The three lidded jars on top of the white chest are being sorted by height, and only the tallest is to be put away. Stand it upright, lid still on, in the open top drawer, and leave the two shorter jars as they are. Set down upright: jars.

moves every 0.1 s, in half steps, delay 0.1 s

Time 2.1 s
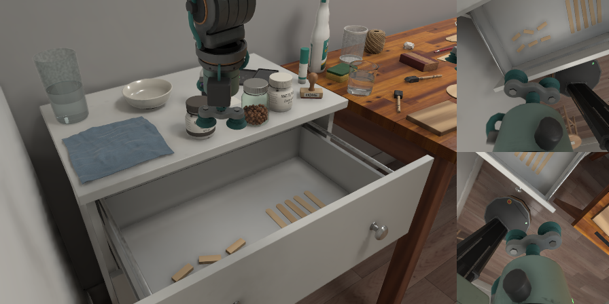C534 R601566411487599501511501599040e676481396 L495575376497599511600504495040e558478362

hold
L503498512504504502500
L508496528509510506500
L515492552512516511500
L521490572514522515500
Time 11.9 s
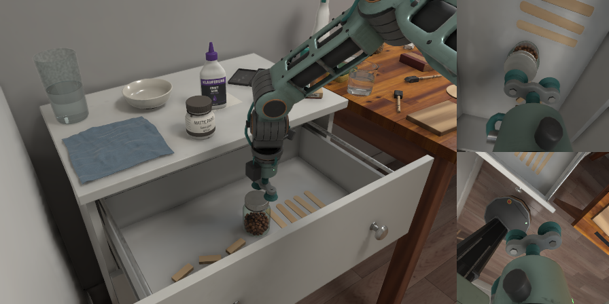C534 R601567411487599501511501599040e676481396 L516642417496600508556509418040e566529394

L504414488530500517500e525402477
L507414486530500517500e513398468
L510418482531500515500e507402462
L510426482529500515500e496410460
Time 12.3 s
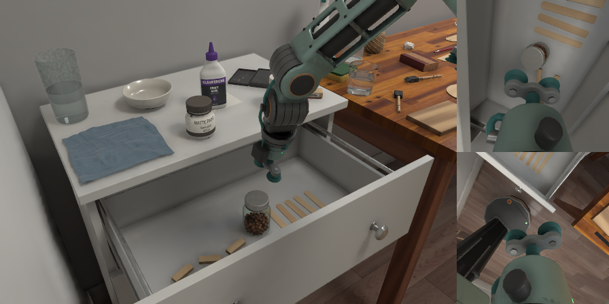C534 R601566411487599501511501599040e676481396 L518624414484594530554533423040e570509387

L509438485525500513500e486424459
L507452488518500510500e490444466
L505468490512500507500e501468480
L503482493507498503500
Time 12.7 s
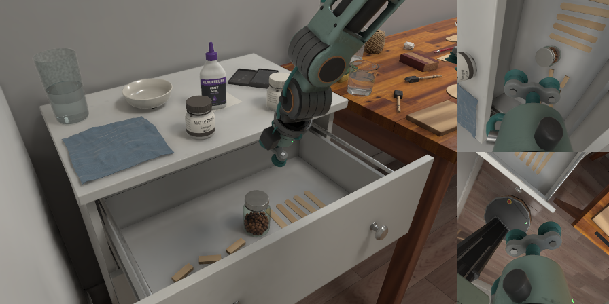C534 R601567411487599501511501599040e676481396 L519612411477586545550550429040e568497381

hold
L501500502500500500500
hold
hold
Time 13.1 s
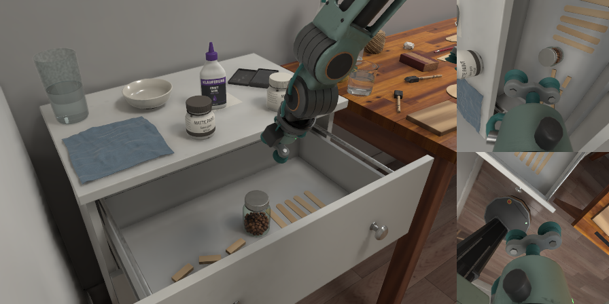C534 R601567411487599501511501599040e676481396 L520610411476585546550552431040e569496380

hold
hold
L500500500
hold
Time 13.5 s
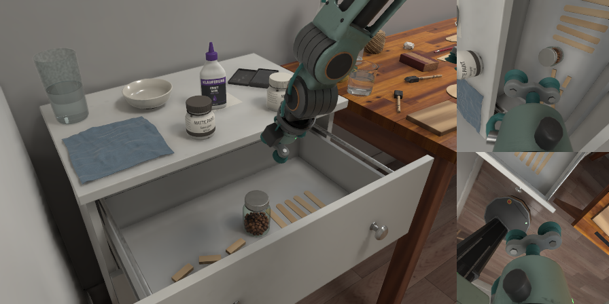C534 R601566411487599501511501599040e676481396 L520610411476585546550552431040e569496380

hold
hold
hold
hold
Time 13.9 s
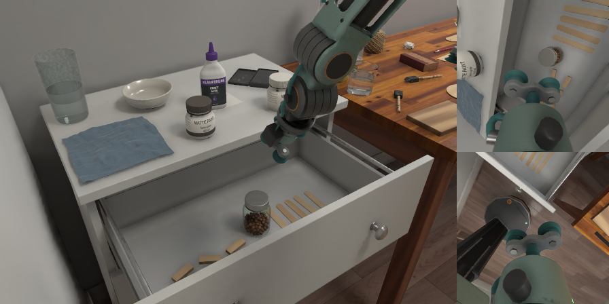C534 R601567411487599501511501599040e676481396 L520610411476585546550552431040e569496380

done
